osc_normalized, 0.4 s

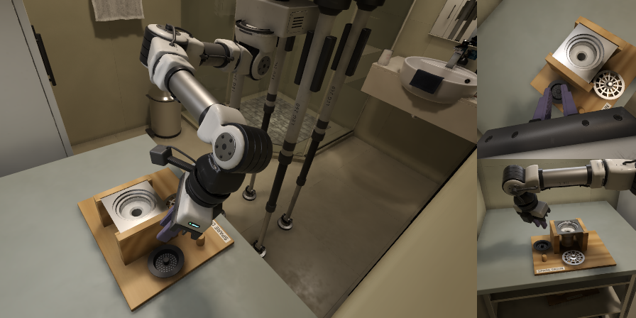R 772 301 943, 35 -35 -87, -70 -72 1, 19. Camera 927 562 1358, -61 -48 -63, -70 71 13

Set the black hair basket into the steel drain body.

[-0.007, 0.041, -0.309, -0.021, -0.003, -0.244, 0.66]
